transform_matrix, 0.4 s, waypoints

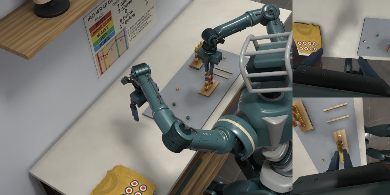R 418 -124 947, 0 0 -100, -99 -15 0, 13. L 390 342 1087, 0 0 -100, 0 -100 0, 110. Base. Camera -439 1055 2289, 52 -46 -72, -73 -68 -10
right matrix: 0.149 -0.989 0.004 0.418 -0.989 -0.149 -0.004 -0.124 0.005 -0.003 -1.000 0.947; gripper: 0.013
left matrix: 1.000 0.001 0.000 0.390 0.001 -1.000 0.000 0.342 0.000 0.000 -1.000 1.087; gripper: 0.110
base: 0.000 0.000 0.000

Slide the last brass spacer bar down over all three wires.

right matrix: 0.149 -0.989 0.005 0.417 -0.989 -0.149 -0.003 -0.123 0.004 -0.005 -1.000 0.937; gripper: 0.000
left matrix: 1.000 0.001 0.001 0.390 0.001 -1.000 0.000 0.342 0.001 0.000 -1.000 1.087
